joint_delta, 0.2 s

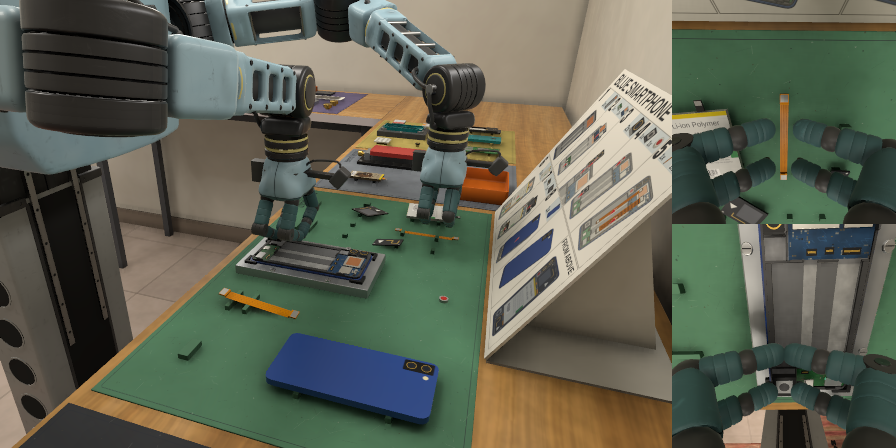R joints 92 13 -102 107 -92 79 4, 355 28 22, 0 0 -100, 0 -100 0, 0, tips 19 -7 108, 19 7 108, -19 13 109, -19 -13 109. L joints 102 28 -120 76 -73 69 -47, 556 169 19, 0 0 -100, 0 -100 0, 12, tips 19 14 109, 19 -14 109, -19 -14 109, -19 14 109. Torso joints 654. Base. Camera 619 -554 349, -28 86 -42, 95 32 2

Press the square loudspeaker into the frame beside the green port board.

R495499496500493494502500t500501500i500499500m500496498r500504498 L500500500500500500500501t500501501i500499500m500500500r500500500
